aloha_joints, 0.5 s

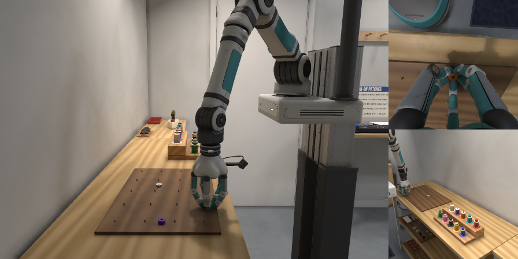R joints -46 48 107 0 24 7, 401 359 25, 0 0 -100, 78 63 0, 16, tips 0 -16 147, 14 -5 147, 9 13 147, -10 14 147, -16 -5 147. Torso joints 808. Base. Camera 455 1190 396, -1 -98 -18, -100 1 1
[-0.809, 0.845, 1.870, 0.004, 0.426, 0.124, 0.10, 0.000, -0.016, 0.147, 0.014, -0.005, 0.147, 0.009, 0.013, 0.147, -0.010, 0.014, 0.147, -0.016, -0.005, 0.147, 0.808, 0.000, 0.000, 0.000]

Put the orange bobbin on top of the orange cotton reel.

[-0.712, 0.724, 2.006, 0.002, 0.411, 0.029, 0.00, 0.000, -0.008, 0.143, 0.004, -0.002, 0.141, 0.003, 0.004, 0.141, -0.003, 0.004, 0.141, -0.006, -0.002, 0.141, 0.808, 0.000, 0.000, 0.000]
